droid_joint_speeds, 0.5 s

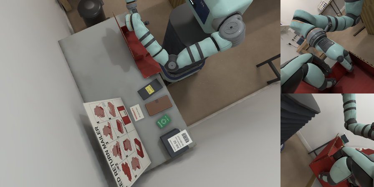R joints 25 23 2 123 115 -127 -10, 410 -152 829, 16 15 -97, -7 99 14, 4, tips 13 23 104, 17 40 104, 6 40 104. L joints 75 13 -47 85 97 -89 8, 455 -143 877, 0 -1 -100, 4 100 -1, 14, tips 13 -25 105, 17 -51 105, 3 -52 104. Torso joints 177. Base. Camera 660 413 1772, -8 -16 -98, -90 44 0

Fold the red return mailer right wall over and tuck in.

[0.00, 0.00, 0.00, -0.01, 0.00, 0.00, 0.00, 1.00, -0.001, -0.008, 0.004, 0.000, 0.004, 0.004, 0.000, 0.002, 0.002, -0.02, -0.01, -0.01, -0.01, -0.02, 0.02, -0.02, 0.74, 0.000, 0.000, 0.000, 0.002, -0.006, 0.001, 0.001, -0.002, 0.002, 0.000, 0.000, 0.000, 0.000]
